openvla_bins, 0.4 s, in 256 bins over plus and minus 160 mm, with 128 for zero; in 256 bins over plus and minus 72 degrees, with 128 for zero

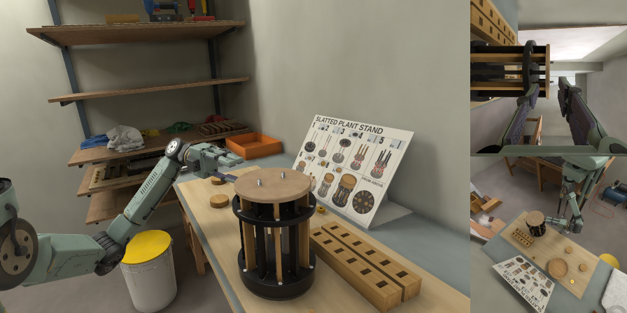R -5 33 639, 67 19 -72, -8 -94 -32, 35. Base. Camera 1272, -9 -95 -31

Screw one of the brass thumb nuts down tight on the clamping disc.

133 103 117 149 139 139 94 128 128 128
